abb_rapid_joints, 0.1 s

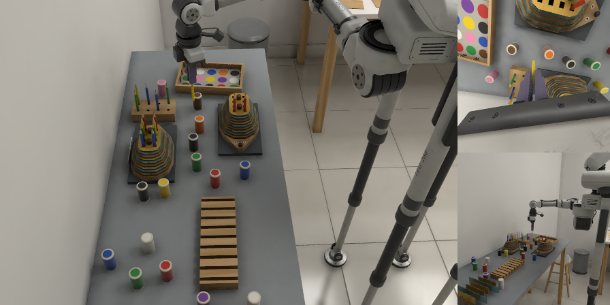R joints 76 102 -91 101 101 -87 2, 703 -211 176, 0 0 -100, -40 92 0, 6. Torso joints 656. Base. Camera 642 919 1032, -3 -69 -72, -100 4 0
MoveAbsJ [75.7,101.8,-90.5,101.1,101.4,-87.0,1.5], vmax, fine, tool0;
g_MoveTo 6.3;
Set_torso [656.2];
Set_base [0.0,0.0,0.0];

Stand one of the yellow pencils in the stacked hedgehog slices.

MoveAbsJ [80.3,102.5,-88.2,108.3,102.4,-87.5,-5.2], vmax, fine, tool0;
g_MoveTo 6.9;
Set_base [0.0,-0.2,0.0];
